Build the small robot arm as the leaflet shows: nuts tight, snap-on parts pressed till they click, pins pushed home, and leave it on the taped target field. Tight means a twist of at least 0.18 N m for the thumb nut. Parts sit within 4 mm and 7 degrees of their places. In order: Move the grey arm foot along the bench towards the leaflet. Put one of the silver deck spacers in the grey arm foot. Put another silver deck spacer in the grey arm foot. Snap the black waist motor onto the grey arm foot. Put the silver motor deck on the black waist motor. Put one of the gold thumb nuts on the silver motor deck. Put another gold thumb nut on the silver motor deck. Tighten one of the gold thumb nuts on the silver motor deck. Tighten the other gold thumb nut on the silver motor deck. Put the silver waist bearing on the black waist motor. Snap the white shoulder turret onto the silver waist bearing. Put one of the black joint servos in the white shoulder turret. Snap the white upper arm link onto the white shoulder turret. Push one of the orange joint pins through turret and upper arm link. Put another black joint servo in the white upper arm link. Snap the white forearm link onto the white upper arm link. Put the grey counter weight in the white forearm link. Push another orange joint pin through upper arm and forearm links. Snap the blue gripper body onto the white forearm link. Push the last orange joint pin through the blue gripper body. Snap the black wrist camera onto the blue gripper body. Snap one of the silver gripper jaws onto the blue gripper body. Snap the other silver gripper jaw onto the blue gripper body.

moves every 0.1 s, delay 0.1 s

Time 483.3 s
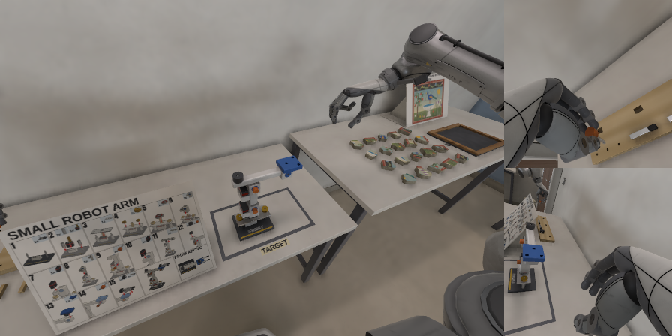C541 R576570391477596485407482531038t514523634i525578635m507577636r489543572e630537310 L333604316487598485549493413009t516463634i526438636m506439635r489454560e348524216

L550465513491517504500t500487496e501489519
L549464513491518505500t500487496e502488523
L549464512491518505500t500487496
L549464513492518506500t500487496
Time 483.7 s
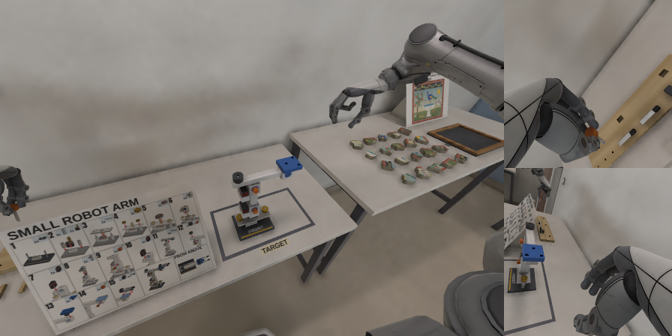C541 R576570391477596485407482531038t514523634i525578635m507577636r489543572e630537309 L352590321476594478527485405009t516463634i526438636m506439635r489454560e349520221

L548465513492518506500t500487496
L548466513492518506500t499487496
L548468513493518507500t499487496
L550470514493518507500t499487496
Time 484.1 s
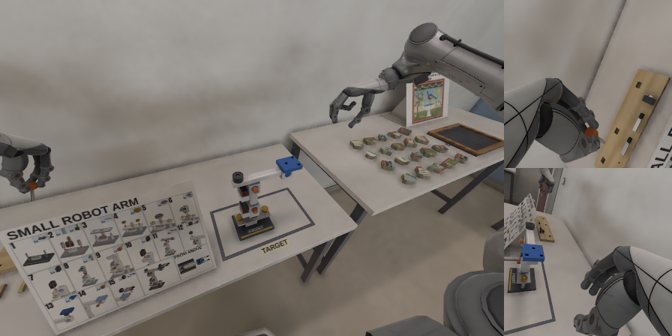C541 R576570391477596485407482531038t514523634i525578635m507577636r489543572e630537309 L371576326462589476504476403009t516464634i526438636m506439635r489454560e351514232

L550473516493518508500t499487496e517475543
L550476517494517508500t499487496
L551479518495517508500t499487496
L551482518495518508500t499487496
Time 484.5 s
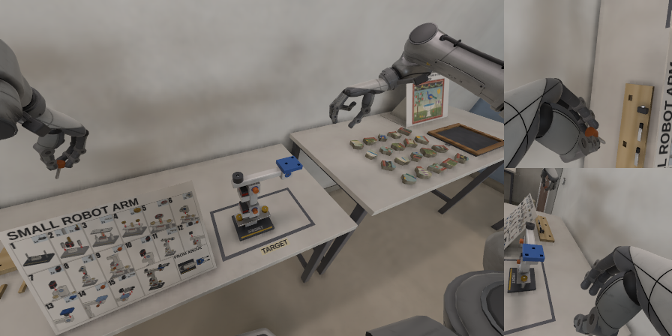C541 R576570391477596485407482531038t514523634i525578635m507577636r489543572e630537309 L391565333446582480484467407009t516464634i526438636m506439635r489454560e357505248

L550485520495518508500t499487496e530480545
L550488520496518508500t499487496e533481544
L550491521497518508500t499487496e535484543
L550495522497518509500t499487496
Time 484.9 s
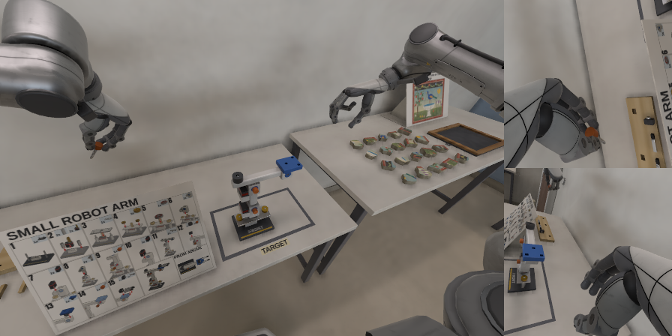C541 R576570391477596485407482531038t514523634i525578635m507577636r489543572e630537309 L411559342432573491465457416009t516464634i526438636m506439635r489454560e368497266

L549499523498518509500t499487496
L550502521498518509500t499487496
L550504517499518509500t499487496e540496535
L552506512500518509500t499487496e542496532
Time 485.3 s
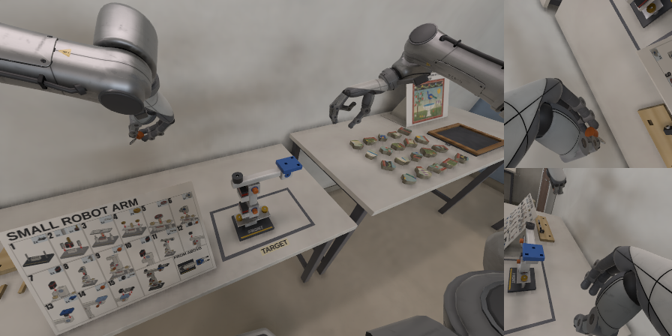C541 R576571391477596485407482531038t514523634i525578635m507577636r489543572e630537309 L431559352423563506452448429009t516464634i526438636m506439635r489454560e384493283

L553508507500518509500t499487496
L554511502500518509500t498487496
L554514497501518509500t498487496m500505498
L553516493501518509500t498487496
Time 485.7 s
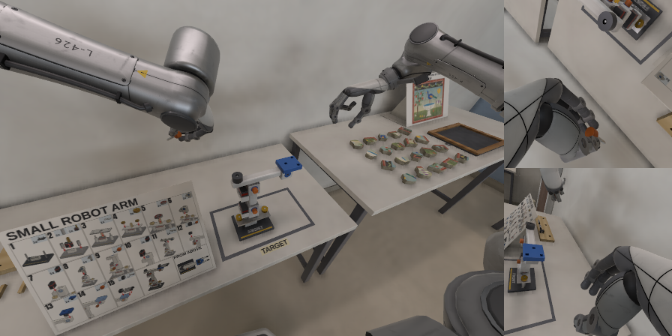C541 R576570391477596485407482531038t514523634i525578635m507577636r489543572e630537309 L454562356419552526443441443009t516464634i526438636m506439635r489454560e401492295

L553517489501518509500t498487496e546503521
L552518485502518509500t498487496i498509497e547503518
L552519482503519509500t498487496e548505516
L551521480503518509500t498487496
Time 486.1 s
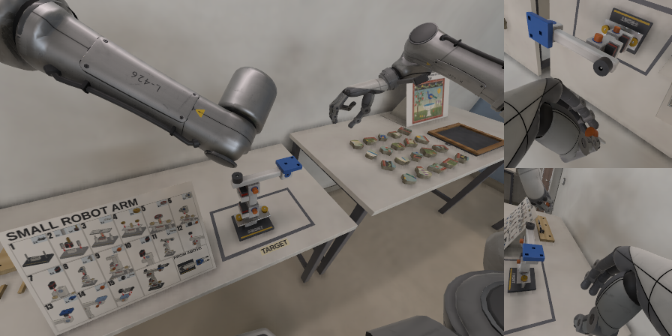C541 R576570391477596485407482531038t514523634i525578635m507577636r489543572e629537309 L476569353422540548439434456009t516464634i526438636m506439635r489454560e420493303

L549522478503518509500t498488497
L548523476503518508500t498488497
L547523474503517508500t498487496
L547523474504517508500t498486496i499508497
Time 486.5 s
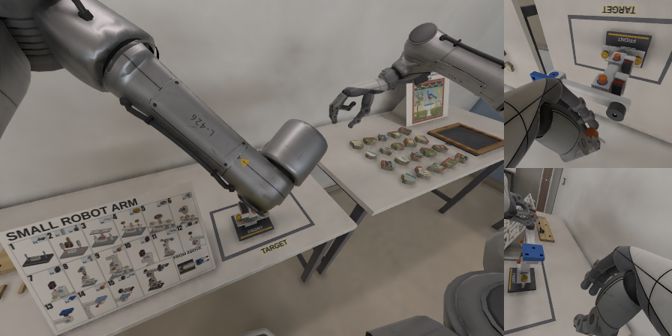C541 R575570391477596485407482531038t514523634i525578635m507577636r489543572e629537309 L497578345432528568439427469009t516464635i526439636m506439635r489454560e440496309

L548523474504517507500t498486496
L548523475504516507500t498487496e555516497
L547524476505516507500t498487496e550526500
L546524479505516506500t498487496e538544508
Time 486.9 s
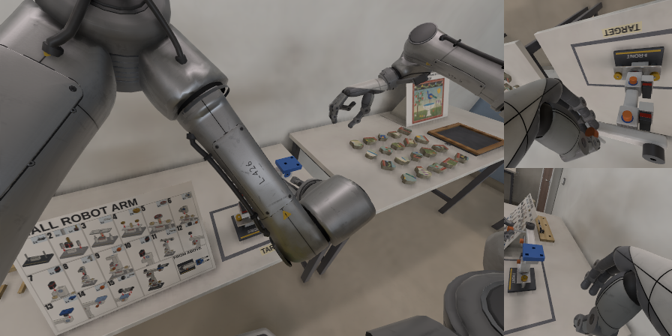C541 R575570391477596485407482531038t514523634i525578635m507577636r489543572e629537309 L518587336447516583441422478009t516464635i527439635m506439635r489454560e463502309

L544524483505515505500t498487496e526558514
L534520494504512505500t498487496e517551511
L520514509504510504500t498487496e504535509
L506507518503507502500t498487496e490523510
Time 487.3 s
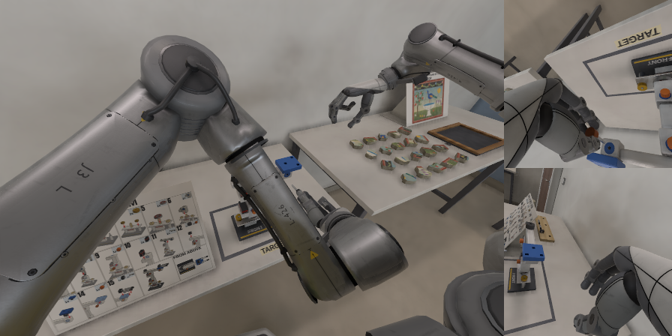C541 R575570391477596485407482531038t514523634i525578635m507577636r489543572e629537309 L535596331463508592444419484009t516464635i527439635m506439635r489454560e475521312

L496503518t498487496e484516510
L493500514t498487496e486509507
Lt498487496
Lt498487496
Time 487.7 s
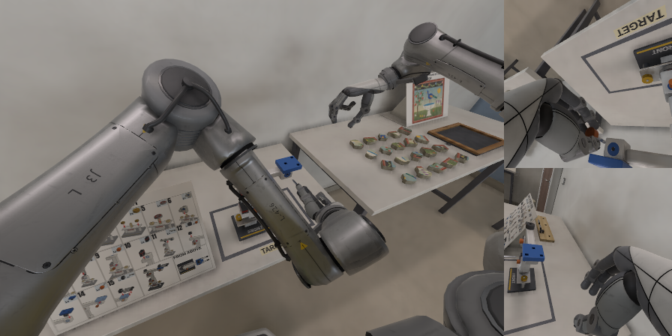C541 R575570391477596485407482531038t514523634i525578635m507577636r489543572e629537309 L535598338467506594444418485009t516464635i527439635m506439635r489454560e471527316

Lt498487496
Lt498487496
Lt498487496
L498499499t498487496
L497499499t498487496
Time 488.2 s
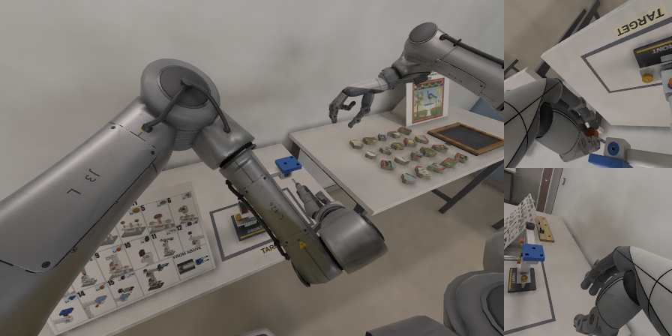C541 R575570391477596485407482531038t514523634i525578635m507577636r489543572e629537309 L535597338467505594444418485009t516464635i527439635m506439635r489454560e471527316

Lt498487496
Lt498487496
Lt498486496
Lt498486496i497508497
L498499499t498487496
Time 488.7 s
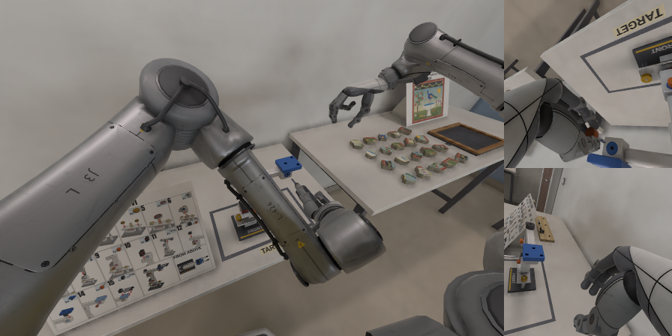C541 R575570391477596485407482531038t514523634i525578635m507577636r489543572e629537309 L534597338467505594444418485009t516464635i527439635m506439635r489454560e470527316

L495499501501501501500t498487496e496503502
L493498503502501501500t498486496e492506504
L493498505t498486496e492507504
L495499505501500500500t498486496
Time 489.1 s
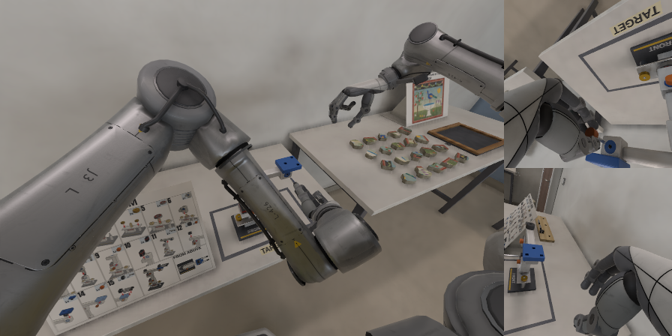C541 R575570391477596485407482531038t514523634i525578635m507577636r489543572e629537309 L533597339468504595445418485009t516464635i525439635m506439635r489454560e469528317

L496499505t498486496
L497499505t498486495
L497499505t498486495
L497499504t497486496
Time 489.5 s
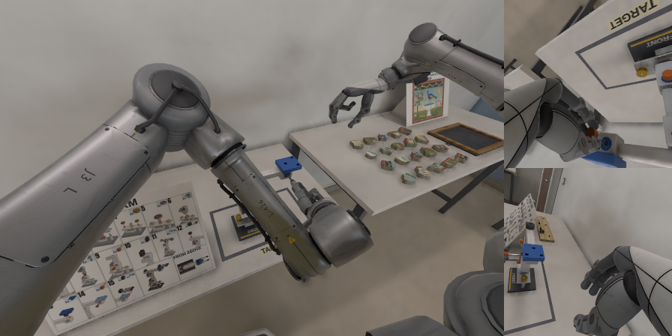C541 R575570391477596485407482531038t514523634i525578635m507577636r489543572e629537309 L531597342468503595445418484009t516464635i525439635m506439635r489454560e466529318

L498499502t497487496
Lt497487496
Lt497486496
Lt497486496m500504498
Lt497486496
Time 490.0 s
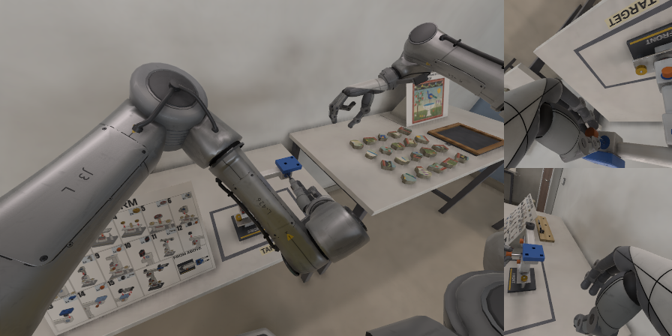C541 R575570391477596485407482531038t514523634i525578635m507577636r489543572e629537309 L531597343468503595445418484009t516464635i525439635m506439635r489454560e465529318

Lt497486496
Lt497486496
Lt497486495
Lt497486495
Lt497487495
Lt497487496
Lt497487496
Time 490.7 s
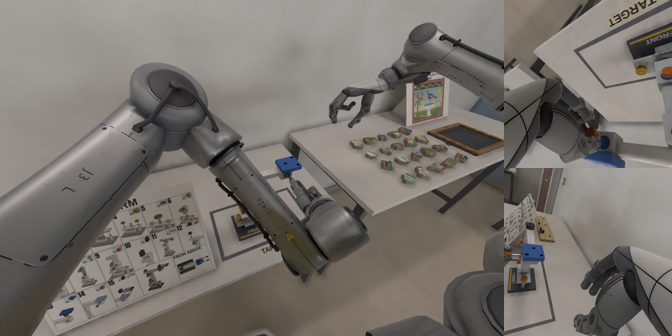C541 R575570391477596485407482531038t514523634i525578635m507577636r489543572e629537309 L531597343468503595445418484009t516464634i525439635m506439635r489454560e465529318

L498499501t497487496i499508497
L496499507t497486496
L495499511t496486496
L494499512t496486496
